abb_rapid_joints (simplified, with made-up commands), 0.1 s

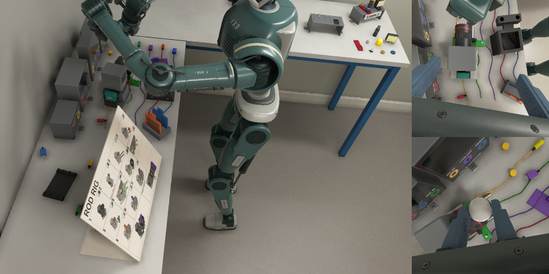R joints 83 22 -80 91 -121 100 95, 548 -98 222, 36 -20 -91, -51 -86 -1, 31. L joints 89 21 -67 66 -75 98 119, 533 58 332, -16 -43 -89, -94 34 0, 106. Torso joints 495. Base. Camera 244 1196 1226, -5 -63 -77, -99 -5 10
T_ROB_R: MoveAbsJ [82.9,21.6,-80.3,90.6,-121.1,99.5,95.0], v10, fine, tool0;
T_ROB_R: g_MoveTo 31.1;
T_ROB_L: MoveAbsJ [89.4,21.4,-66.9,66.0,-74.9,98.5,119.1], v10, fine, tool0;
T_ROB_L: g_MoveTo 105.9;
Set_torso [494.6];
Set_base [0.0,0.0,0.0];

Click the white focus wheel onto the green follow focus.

T_ROB_R: MoveAbsJ [81.1,22.4,-80.0,93.8,-121.3,98.9,98.3], v150, fine, tool0;
T_ROB_R: g_MoveTo 20.4;
T_ROB_L: MoveAbsJ [87.9,21.8,-67.5,66.6,-75.7,96.8,119.3], v60, fine, tool0;
Set_base [0.1,0.1,0.0];
